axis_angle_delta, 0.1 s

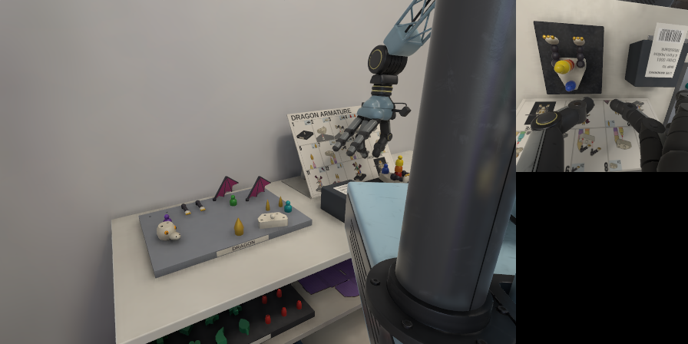R 707 90 149, -6 9 -99, -60 79 11, 27, tips 0 -26 176, 30 122 159, 0 24 178, -30 123 158. Camera -233 292 409, 93 17 -34, 17 -98 -4

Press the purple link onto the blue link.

position: -2.6 5.1 0.7; rotation: 0.16 0.76 -0.63 0.5; gripper: 2.9; thumb: 0.0 -0.1 0.0; index: 0.0 0.2 -0.1; middle: 0.0 0.1 0.0; ring: 0.0 0.2 -0.2
